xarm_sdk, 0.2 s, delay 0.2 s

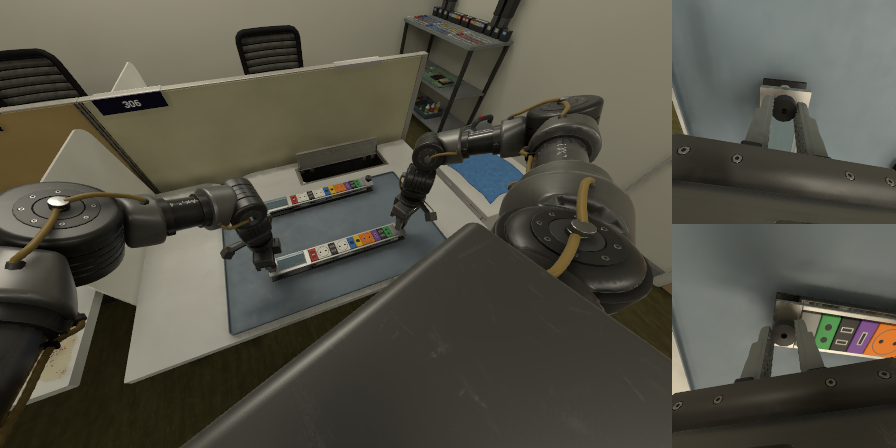R 356 -505 64, 0 0 -100, -10 99 0, 25. L 483 -72 64, 0 0 -100, 92 -39 0, 24. Base. Head -36 53. Camera 111 -45 687, 49 -36 -80, -59 -81 0
right.set_servo_cartesian([356.2, -505.1, 64.0, 180.0, 0.1, -174.0])
right.set_gripper_position(192)
left.set_servo_cartesian([482.6, -71.6, 64.1, -179.8, -0.2, 66.8])
left.set_gripper_position(188)
base.move(0.0, 0.0, 0.0)
head.move(-36.1, 52.8)

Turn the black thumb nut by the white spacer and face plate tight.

right.set_servo_cartesian([356.4, -505.4, 64.8, 179.9, -0.2, -211.3])
right.set_gripper_position(308)
left.set_servo_cartesian([482.5, -70.5, 66.0, -179.9, -0.1, 29.6])
left.set_gripper_position(303)
